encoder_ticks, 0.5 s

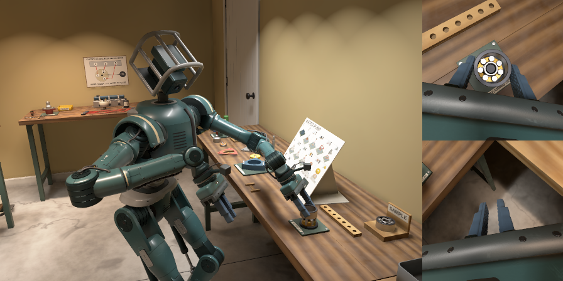R joints 56 79 -52 133 -116 74 49, 433 -300 164, 55 5 -83, 8 -100 0, 17. L joints 65 12 -73 81 -149 77 61, 609 4 70, 62 -5 -79, -8 -100 0, 60. Torso joints 376. Base. Camera 780 -1129 676, -42 86 -29, 90 43 -3
2684,2950,1456,3562,724,2893,2609,17,2790,2183,1219,2966,354,2926,2738,60,376,0,0,2048

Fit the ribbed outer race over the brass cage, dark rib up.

2684,2951,1456,3563,724,2893,2609,17,2779,2180,1213,2953,344,2909,2740,54,376,0,0,2048
